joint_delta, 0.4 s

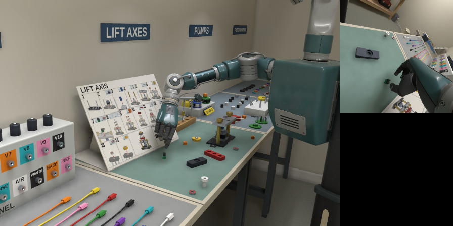R joints 91 -5 -105 70 -46 60 90, 428 251 63, 9 14 -99, -83 56 0, 14, tips 15 26 124, 15 68 125, 6 44 74, -10 41 66, -21 39 60. Torso joints 692. Base. Camera -512 930 504, 78 -57 -27, -58 -81 5

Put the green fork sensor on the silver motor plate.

R446495523470450512485501t501499500i500501500m500500500r500500500l500501500 T502 B500500500
